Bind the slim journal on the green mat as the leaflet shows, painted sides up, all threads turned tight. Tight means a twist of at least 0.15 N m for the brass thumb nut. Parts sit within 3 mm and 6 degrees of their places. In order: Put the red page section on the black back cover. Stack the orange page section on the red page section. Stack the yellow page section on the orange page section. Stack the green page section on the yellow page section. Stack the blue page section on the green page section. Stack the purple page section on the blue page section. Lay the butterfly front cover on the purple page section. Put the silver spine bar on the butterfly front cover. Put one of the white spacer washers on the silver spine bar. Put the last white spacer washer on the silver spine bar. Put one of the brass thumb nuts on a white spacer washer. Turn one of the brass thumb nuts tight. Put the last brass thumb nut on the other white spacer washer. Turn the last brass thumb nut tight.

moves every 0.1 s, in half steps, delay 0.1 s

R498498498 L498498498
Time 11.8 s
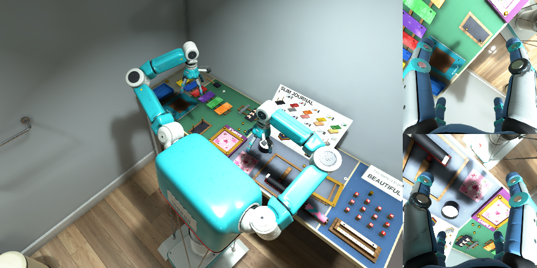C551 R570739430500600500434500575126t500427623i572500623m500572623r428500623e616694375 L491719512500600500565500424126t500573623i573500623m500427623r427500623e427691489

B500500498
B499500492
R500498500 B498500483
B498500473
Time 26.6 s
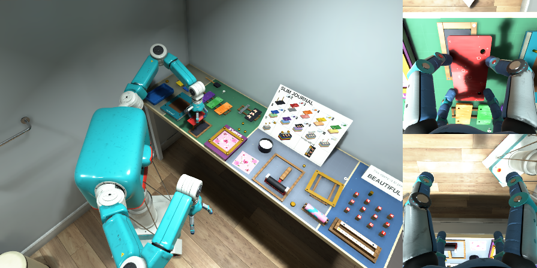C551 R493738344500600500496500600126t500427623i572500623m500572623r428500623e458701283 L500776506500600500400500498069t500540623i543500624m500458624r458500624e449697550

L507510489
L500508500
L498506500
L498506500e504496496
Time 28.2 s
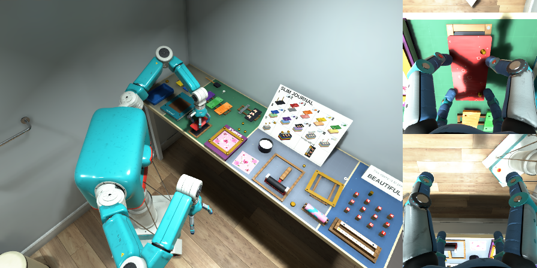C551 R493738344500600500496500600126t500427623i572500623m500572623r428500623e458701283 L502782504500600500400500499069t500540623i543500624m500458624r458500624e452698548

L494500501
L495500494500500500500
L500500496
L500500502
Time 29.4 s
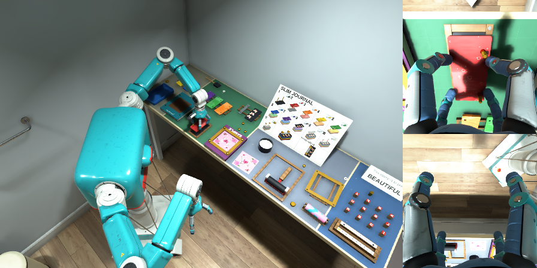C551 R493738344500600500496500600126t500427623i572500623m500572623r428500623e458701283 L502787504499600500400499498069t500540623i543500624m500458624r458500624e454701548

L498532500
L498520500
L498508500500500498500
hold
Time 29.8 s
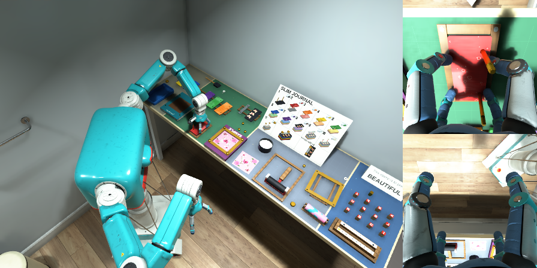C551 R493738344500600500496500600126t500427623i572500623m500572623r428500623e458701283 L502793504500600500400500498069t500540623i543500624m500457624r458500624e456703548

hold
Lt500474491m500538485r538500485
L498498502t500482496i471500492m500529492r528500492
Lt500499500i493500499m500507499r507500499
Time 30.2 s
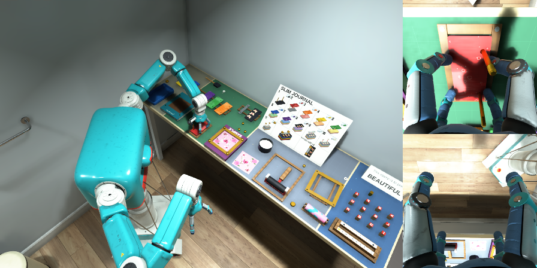C551 R493738344500600500496500600126t500427623i572500623m500572623r428500623e458701283 L502793504501600500400501498069t500540623i543500624m500457624r458500624e456703548

L498496500t500512501i508500500m500491500r491500500
Lt500515500i511500499m500488499r488500499
L498490500i513500499m500487499r487500499
L500468500t500505499i507500499m500494499r493500499
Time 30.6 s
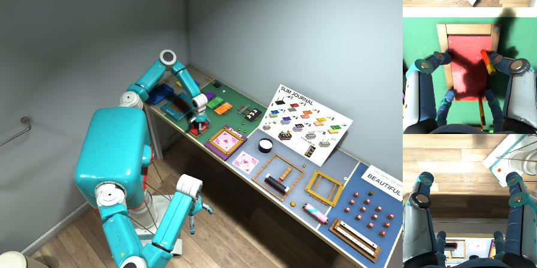C551 R493738344500600500496500600126t500427623i572500623m500572623r428500623e458701283 L502793504500600500400500498088t500551623i550500623m500450623r450500623e456703548

L500442500t500501500i502500500r498500500
L502416502500498500500e476466502
L507408509500492500500e472462503
L520434522500462500500
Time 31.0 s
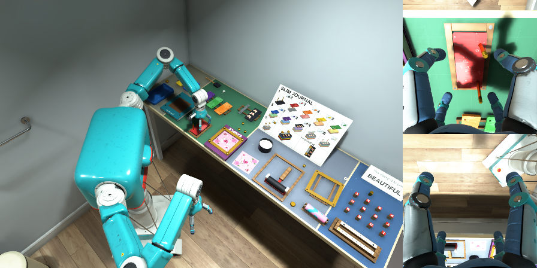C551 R493738344500600500496500600126t500427623i572500623m500572623r428500623e458701283 L502780505500600500400500497094t500554623i554500623m500446623r446500623e450697549

L531472535500432500500
L538492543500418500500
L542498546500414500500
L542498546502414500500e515500491
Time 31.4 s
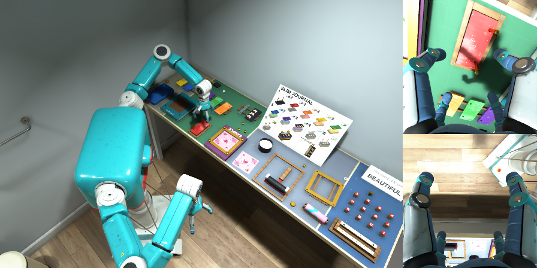C551 R493738344500600500496500600126t500427623i572500623m500572623r428500623e458701283 L509774512500600500414500449094t500554623i554500623m500446623r446500623e451697549

L543498548502414500500e517498488
L545496548502414498500e517502490
L542498546500414498500e519504490
L540498546500416498500
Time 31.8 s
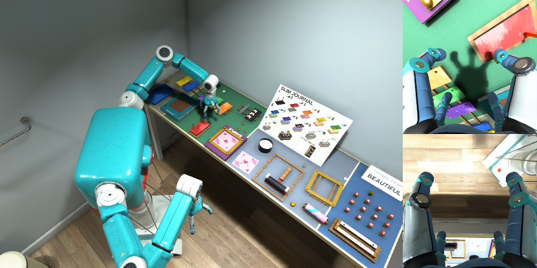C551 R493738344500600500496500600126t500427623i572500623m500572623r428500623e458701283 L519774523500600500462500407094t500554623i554500623m500446623r446500623e455697546

L543496548502416500500
L543496548502414500500
L542498546500414498500
L542498546500414498500
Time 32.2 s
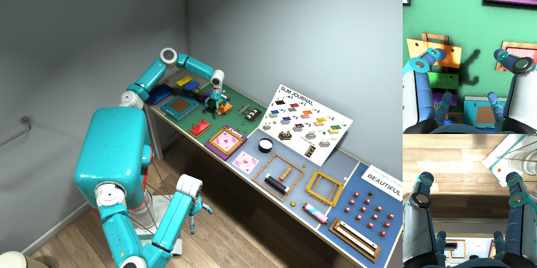C551 R493738344500600500496500600126t500427623i572500623m500572623r428500623e458701283 L529774533500600500526500403094t500554623i554500623m500446623r446500623e460699543

L540500546502414500500e536512473
L536506541502416500500
L531512533502416498500
L523524528502414498500
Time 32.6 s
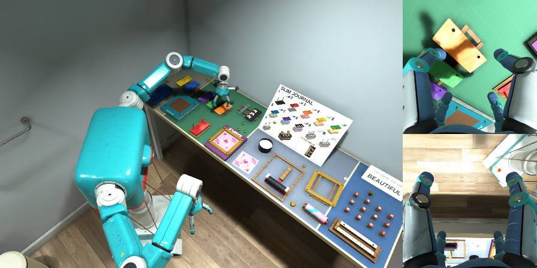C551 R493738344500600500496500600126t500427623i572500623m500572623r428500623e458701283 L538775542500600500578500438094t500554623i554500623m500446623r446500623e468703538

L516534519500418498500
L507534509500432500500
L502528504502450500500
L500514502502474500500
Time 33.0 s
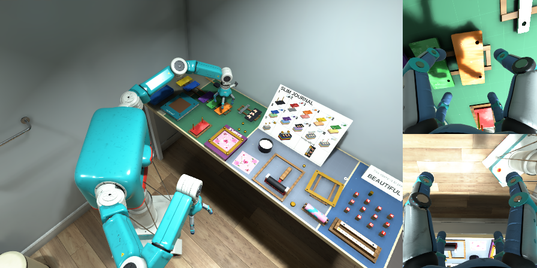C551 R493738344500600500496500600126t500427623i572500623m500572623r428500623e458701283 L541782545500600500599500489094t500554623i554500623m500446623r446500623e472708535

L498504500500492500500
hold
R498498500
L498498500
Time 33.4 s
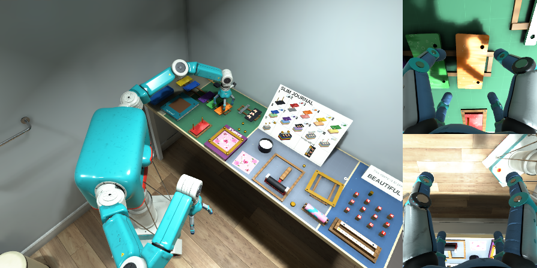C551 R493738344500600500496500600126t500427623i572500623m500572623r428500623e458701283 L541784545500600500600500496094t500554623i554500623m500446623r446500623e472709535

L498512496500504498500
L499526494500506500500
L500530496500504500500
L500526498t500494500i496500500m500505500r505500500
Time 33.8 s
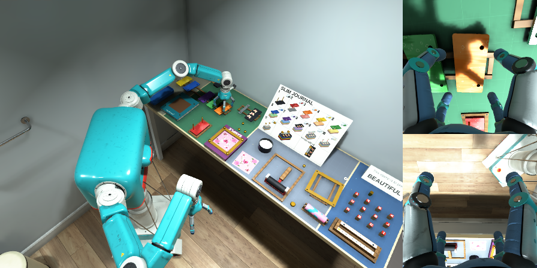C551 R493738344500600500496500600126t500427623i572500623m500572623r428500623e458701283 L541789545500600500600500494094t500554623i554500623m500446623r446500623e473711535

L498522498500502500500t500487500i488500500m500513500r512500500
L498518500i488500500m500513500r512500500
L498510500i488500500m500512500r512500500
Lt500497500i495500500m500505500r505500500
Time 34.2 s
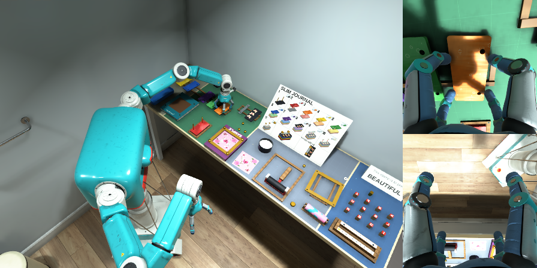C551 R493738344500600500496500600126t500427623i572500623m500572623r428500623e458701283 L541793545500600500600500493072t500542623i544500623m500457623r457500623e473714535

Lt500496500i499500500m500500501r505500500
L500500500t500495500r501500500
Lt500495500
L498502500t500499500i498500500m500502500r502500500
Lt500490498i484500497m500516497r516500497
Lt500480494i470500492m500530491r530500491
Lt500473490i461500485m500539485r539500485
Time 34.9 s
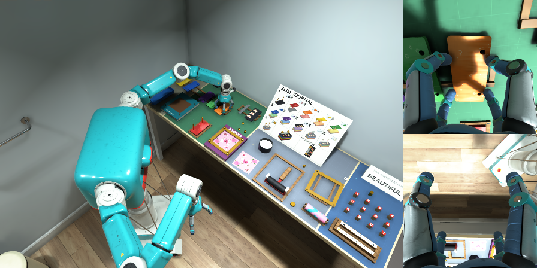C551 R493738344500600500496500600126t500427623i572500623m500572623r428500623e458701283 L541793545500600500600500493069t500539623i543500623m500457623r458500623e473714535

hold
L498500500
L498486500500506500500
L498470500500514500500
L498450500500538498500
L498442498500562500500e490470503
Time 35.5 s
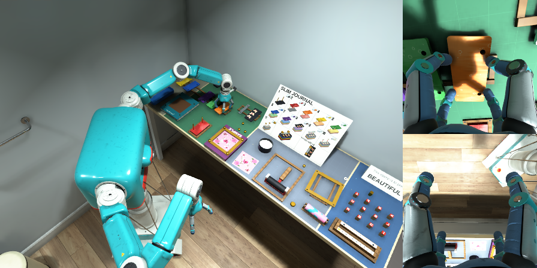C551 R493738344500600500496500600126t500427623i572500623m500572623r428500623e458701283 L541789545500600500599500484069t500539623i543500623m500457624r458500623e472711536

L496442496500576500500e490468503
L493448491500582500500
L484458481500584502500
L477466472500586502500
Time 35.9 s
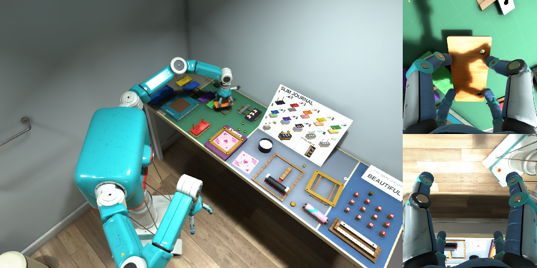C551 R493738344500600500496500600126t500427623i572500623m500572623r428500623e458701283 L540778543501600500574500433069t500539623i543500623m500457624r458500623e469705537

L470478461498586500500
L463490451498586500500
L459496448500584500500
L459500446500584500500e477484514
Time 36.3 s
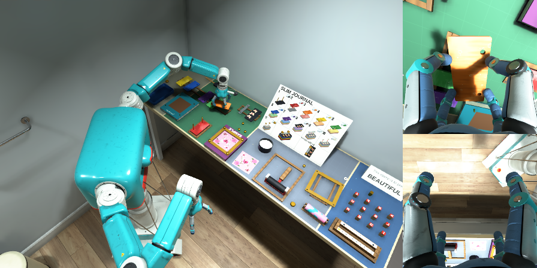C551 R493738344500600500496500600126t500427623i572500623m500572623r428500623e458701283 L533775534500600500519500402069t500539623i543500623m500457624r458500623e462701542

L459500446498586502500e477486512
L457500448498586502500e481492512
L459502448500584500500e481494512
L459502446500584500500e487498509
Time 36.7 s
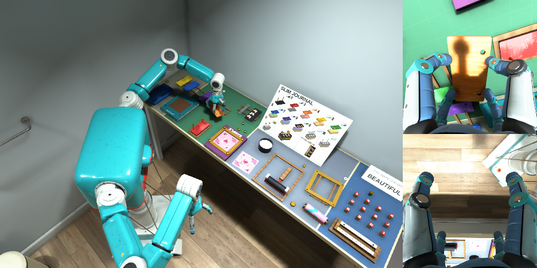C551 R493738344500600500496500600126t500427623i572500623m500572623r428500623e458701283 L524775523500600500456500410069t500539623i543500623m500457624r458500623e458698545

L459500446500584502500e490496505
L459500448498584502500e490496505
L461500447498584500500e494496503
L461500449500582500500
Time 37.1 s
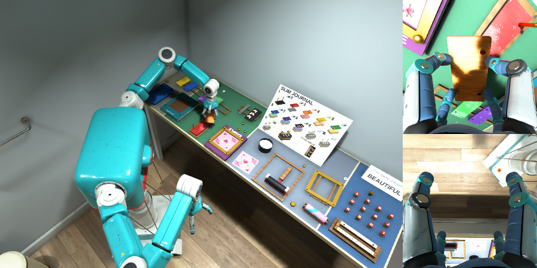C551 R493738344500600500496500600126t500427623i572500623m500572623r428500623e458701283 L516776511500600500411500454069t500539623i543500623m500457624r458500623e456697546

L466500457500568500500
L475500470500548502500
L487500485498526502500
L495498494
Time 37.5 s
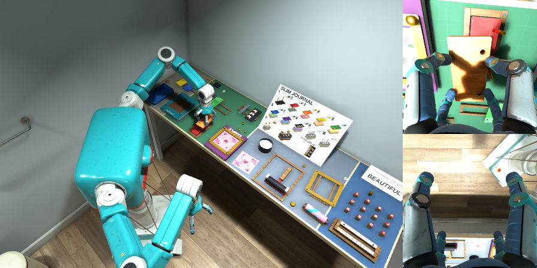C551 R493738344500600500496500600126t500427623i572500623m500572623r428500623e458701283 L509777503500600500400500497069t500539623i543500623m500457624r458500623e456698546

L498496500500500500500
hold
L496498500
L480498502
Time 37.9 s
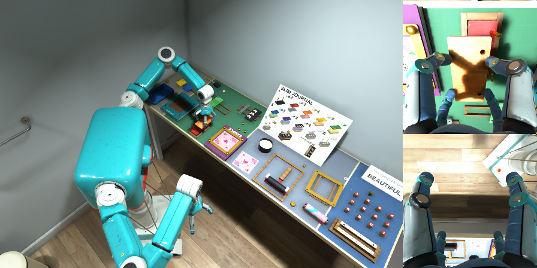C551 R493738344500600500496500600126t500427623i572500623m500572623r428500623e458701283 L509777503500600500400500498069t500539623i543500623m500457624r458500623e456698546

L464496505
L460498506500500498500
L468502503
L482504502
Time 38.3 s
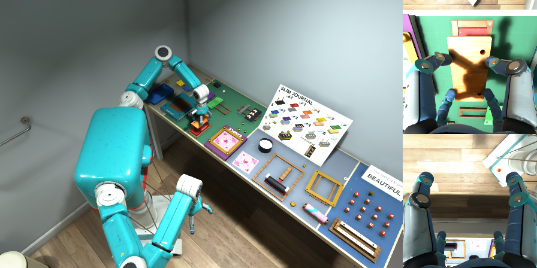C551 R493738344500600500496500600126t500427623i572500623m500572623r428500623e458701283 L502777504501600500400501498069t500539623i543500623m500457624r458500623e451698549

L494506501
L498506500
L498506498
L498504500
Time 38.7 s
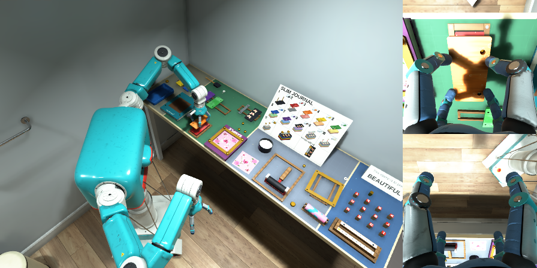C551 R493738344500600500496500600126t500427623i572500623m500572623r428500623e458701283 L501779504501600500400501498069t500539623i543500623m500457624r458500623e451698549

L498504500
hold
hold
hold
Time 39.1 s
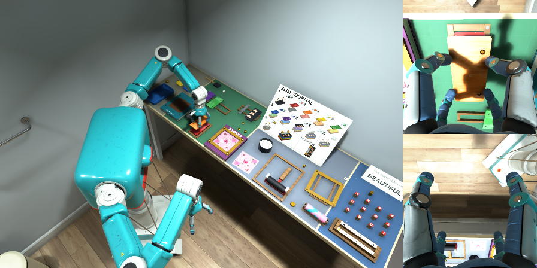C551 R493738344500600500496500600126t500427623i572500623m500572623r428500623e458701283 L501780504501600500400501498069t500539623i543500623m500457624r458500623e451699549

L502502502
L502508502
L498506500
L494502499
L498500496
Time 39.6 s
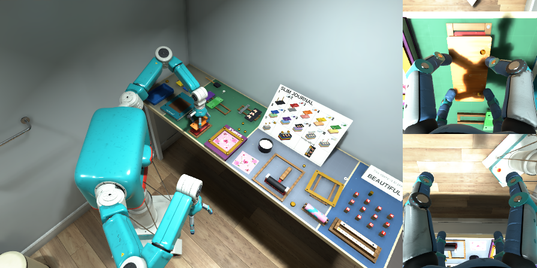C551 R493738344500600500496500600126t500427623i572500623m500572623r428500623e458701283 L501781504500600500400500498069t500539623i543500623m500457624r458500623e451699549

L504498498500502500500
L500500502
L494500505500498500500
L494498501
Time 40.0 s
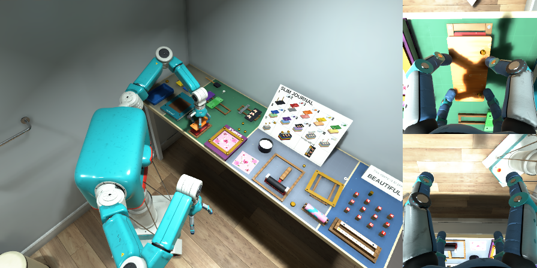C551 R493738344500600500496500600126t500427623i572500623m500572623r428500623e458701283 L502782504500600500400500499069t500539623i543500623m500457624r458500623e451699549

L497498494500500500500e504492496
L500500496
L500500500
hold
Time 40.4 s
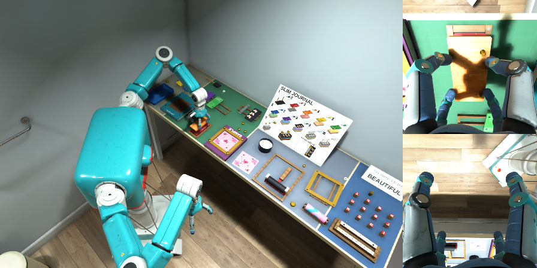C551 R493738344500600500496500600126t500427623i572500623m500572623r428500623e458701283 L501782504500600500400500499069t500539623i543500623m500457624r458500623e452699549

L500498502
hold
hold
L498512500
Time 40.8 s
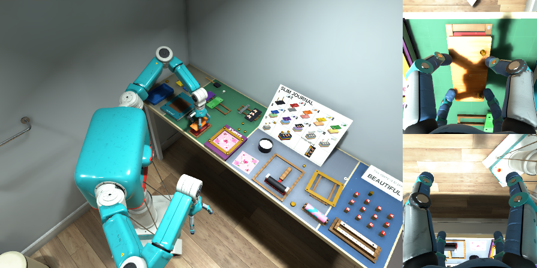C551 R493738344500600500496500600126t500427623i572500623m500572623r428500623e458701283 L501783504500600500400500499069t500539623i543500623m500457624r458500623e452699549

L498528500
L498536500
L498536500
L498526500
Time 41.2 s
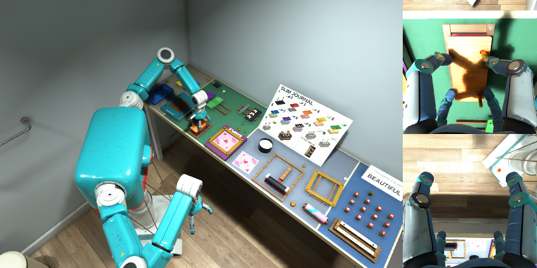C551 R493738344500600500496500600126t500427623i572500623m500572623r428500623e458701283 L501789504500600500400500498069t500539623i543500623m500457624r458500623e455702548

L498516500
hold
L498500500
hold
